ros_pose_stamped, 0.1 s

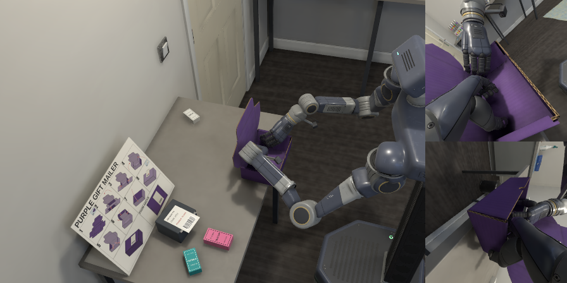R 552 -99 910, 77 -12 -63, 1 98 -18, 29, tips 15 28 124, 21 77 125, 4 67 126, -13 67 122, -28 69 110. L 540 44 889, 5 1 -100, -1 100 1, 61, tips 15 -9 125, 21 -84 126, 4 -85 125, -12 -84 121, -28 -87 109. Base. Camera 172 1191 2377, 30 -60 -74, -93 -35 -9
right_pose: {position: {x: 0.5516, y: -0.0993, z: 0.9095}, orientation: {x: -0.031, y: 0.902, z: -0.083, w: 0.422}}
right_gripper: {position: 0.0289}
right_thumb: {thumb_x: 0.0147, thumb_y: 0.0283, thumb_z: 0.1241}
right_index: {index_x: 0.0208, index_y: 0.0772, index_z: 0.1252}
right_middle: {middle_x: 0.0037, middle_y: 0.0673, middle_z: 0.1255}
right_ring: {ring_x: -0.0125, ring_y: 0.0669, ring_z: 0.1221}
right_little: {little_x: -0.0281, little_y: 0.0694, little_z: 0.1096}
left_pose: {position: {x: 0.5401, y: 0.0441, z: 0.8885}, orientation: {x: -0.006, y: 1.000, z: 0.006, w: 0.027}}
left_gripper: {position: 0.0607}
left_thumb: {thumb_x: 0.0152, thumb_y: -0.0087, thumb_z: 0.1246}
left_index: {index_x: 0.0211, index_y: -0.0843, index_z: 0.1260}
left_middle: {middle_x: 0.0039, middle_y: -0.0846, middle_z: 0.1248}
left_ring: {ring_x: -0.0120, ring_y: -0.0843, ring_z: 0.1213}
left_little: {little_x: -0.0280, little_y: -0.0868, little_z: 0.1092}
base: {forward: 0.0000, left: 0.0000, turn_left: 0.000}

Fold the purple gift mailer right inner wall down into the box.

right_pose: {position: {x: 0.5530, y: -0.1004, z: 0.9081}, orientation: {x: -0.028, y: 0.904, z: -0.075, w: 0.420}}
right_gripper: {position: 0.0290}
right_thumb: {thumb_x: 0.0155, thumb_y: 0.0279, thumb_z: 0.1245}
right_index: {index_x: 0.0208, index_y: 0.0774, index_z: 0.1254}
right_middle: {middle_x: 0.0037, middle_y: 0.0663, middle_z: 0.1255}
right_ring: {ring_x: -0.0125, ring_y: 0.0641, ring_z: 0.1221}
right_little: {little_x: -0.0270, little_y: 0.0671, little_z: 0.1097}
left_pose: {position: {x: 0.5405, y: 0.0444, z: 0.8734}, orientation: {x: -0.008, y: 0.999, z: 0.027, w: 0.026}}
left_gripper: {position: 0.0677}
left_thumb: {thumb_x: 0.0153, thumb_y: -0.0088, thumb_z: 0.1247}
left_index: {index_x: 0.0207, index_y: -0.0984, index_z: 0.1251}
left_middle: {middle_x: 0.0039, middle_y: -0.0847, middle_z: 0.1247}
left_ring: {ring_x: -0.0120, ring_y: -0.0841, ring_z: 0.1215}
left_little: {little_x: -0.0278, little_y: -0.0864, little_z: 0.1091}
base: {forward: 0.0000, left: -0.0001, turn_left: 0.000}
